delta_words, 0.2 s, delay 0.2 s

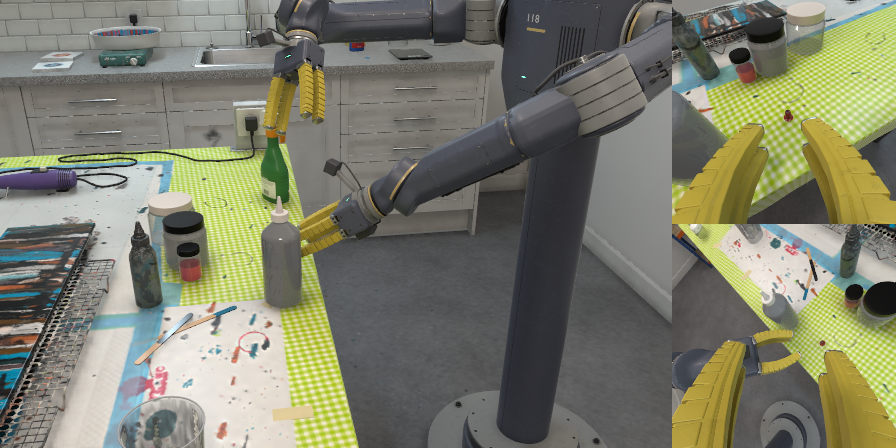R -82 334 1159, -8 77 -63, -72 40 58, 80. L -70 540 1092, -81 54 23, 27 0 96, 39. Camera 610, 0 42 91, 100 1 0

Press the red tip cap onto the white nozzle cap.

R right 2 up 10 away 28 tipnear 5 ccw 20 tipleft 18 open 9 L left 26 down 8 away 14 tipright 2 close 6
